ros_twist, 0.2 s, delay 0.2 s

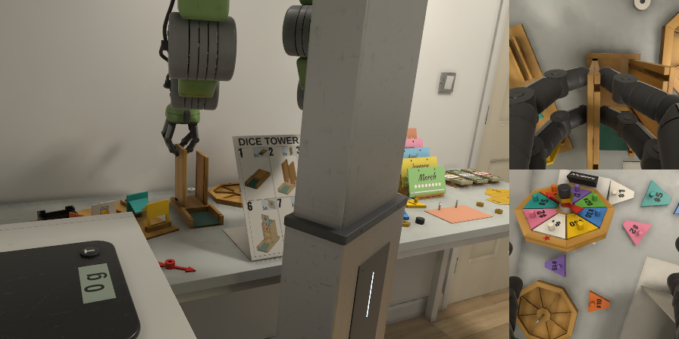R 174 -530 314, 9 -33 -94, -97 18 -16, 126, tips 18 -74 147, 18 74 147, -18 74 147, -18 -74 147. L 488 -126 182, 23 -10 -97, -45 -89 -1, 3, tips 19 9 146, 18 -10 146, -18 -9 146, -18 9 145. Base. Camera -418 687 460, 59 -77 -26, -78 -62 6

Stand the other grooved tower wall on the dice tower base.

right_twist: {linear: {x: 0.002, y: -0.002, z: -0.001}, angular: {x: 0.00, y: 0.00, z: 0.00}}
right_gripper: {position: 0.126}
right_thumb: {thumb_x: 0.000, thumb_y: 0.000, thumb_z: 0.000}
right_index: {index_x: 0.000, index_y: 0.000, index_z: 0.000}
right_middle: {middle_x: 0.000, middle_y: 0.000, middle_z: 0.000}
right_ring: {ring_x: 0.000, ring_y: 0.000, ring_z: 0.000}
left_twist: {linear: {x: 0.000, y: 0.001, z: -0.025}, angular: {x: 0.00, y: 0.00, z: 0.00}}
left_gripper: {position: 0.000}
left_thumb: {thumb_x: 0.000, thumb_y: 0.000, thumb_z: 0.000}
left_index: {index_x: 0.000, index_y: 0.000, index_z: 0.000}
left_middle: {middle_x: 0.000, middle_y: 0.000, middle_z: 0.000}
left_ring: {ring_x: 0.000, ring_y: 0.000, ring_z: 0.000}
cmd_vel: {linear: {x: 0.000, y: 0.000}, angular: {z: 0.00}}
